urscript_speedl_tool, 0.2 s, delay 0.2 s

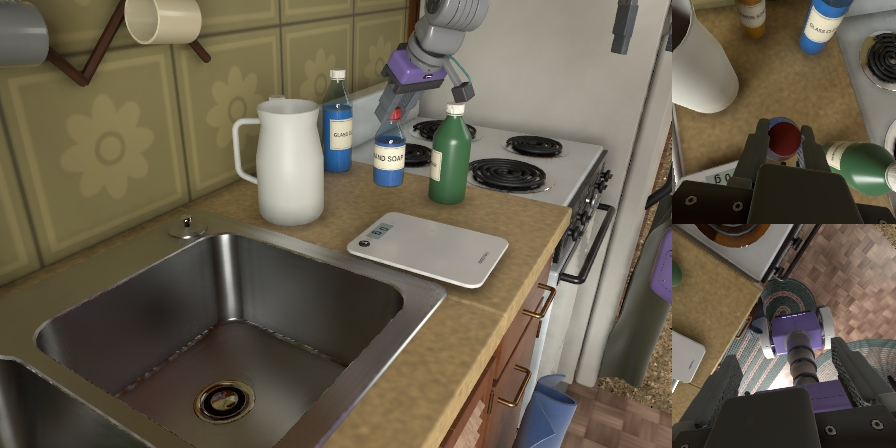R 514 121 926, 0 100 0, 98 0 21, 94. L 99 234 927, -32 82 48, 83 0 56, 31. Camera 1333, 0 44 90, 100 -1 0

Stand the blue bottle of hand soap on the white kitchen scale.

speedl(in_tool([0.000, 0.000, 0.000, 0.00, 0.00, 0.00]), a=5) # right
rq_move(0) # right
speedl(in_tool([-0.176, -0.046, -0.122, -0.11, 0.01, 0.15]), a=5) # left
rq_move(255) # left
